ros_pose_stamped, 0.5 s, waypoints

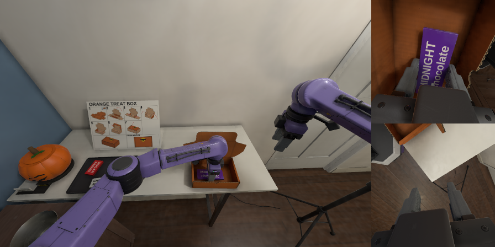R 450 -379 270, 0 1 -100, 91 -41 0, 50. L 456 -141 43, -1 1 -100, -100 6 1, 49. Base. Camera 136 -5 646, 76 -3 -64, -4 -100 0
right_pose: {position: {x: 0.4501, y: -0.3793, z: 0.2698}, orientation: {x: -0.838, y: -0.545, z: -0.002, w: 0.002}}
right_gripper: {position: 0.0497}
left_pose: {position: {x: 0.4556, y: -0.1411, z: 0.0427}, orientation: {x: -0.685, y: 0.729, z: 0.006, w: 0.000}}
left_gripper: {position: 0.0492}
base: {forward: 0.0000, left: 0.0000, turn_left: 0.000}

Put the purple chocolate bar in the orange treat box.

right_pose: {position: {x: 0.4498, y: -0.3785, z: 0.2691}, orientation: {x: -0.838, y: -0.545, z: -0.002, w: 0.002}}
left_pose: {position: {x: 0.4556, y: -0.1411, z: 0.0187}, orientation: {x: -0.685, y: 0.729, z: 0.002, w: 0.001}}
left_gripper: {position: 0.0602}
base: {forward: 0.0002, left: 0.0000, turn_left: 0.000}
